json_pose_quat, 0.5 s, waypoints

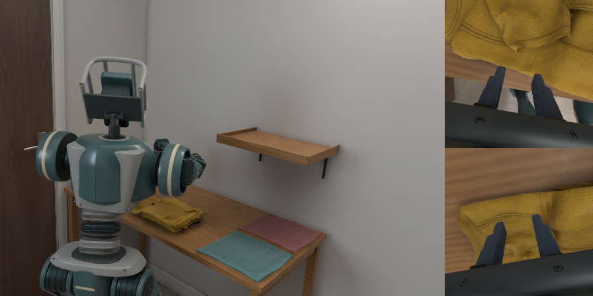R 567 -6 99, 0 1 -100, -50 -87 -1, 37. L 440 71 97, 1 0 -100, -51 -86 -1, 37. Base. Camera -1123 -505 754, 96 11 -24, 14 -99 8
{"right": {"position": [0.567, -0.006, 0.099], "rotation": [0.007, -0.966, 0.258, 0.003], "gripper": 0.037}, "left": {"position": [0.440, 0.071, 0.097], "rotation": [0.003, -0.965, 0.264, -0.002], "gripper": 0.037}, "base": [0.000, 0.000, 0.000]}

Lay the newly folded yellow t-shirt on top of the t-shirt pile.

{"right": {"position": [0.567, -0.005, 0.099], "rotation": [0.002, -0.966, 0.258, 0.003]}, "left": {"position": [0.440, 0.070, 0.097], "rotation": [0.004, -0.966, 0.257, -0.001]}, "base": [0.029, 0.049, 0.000]}
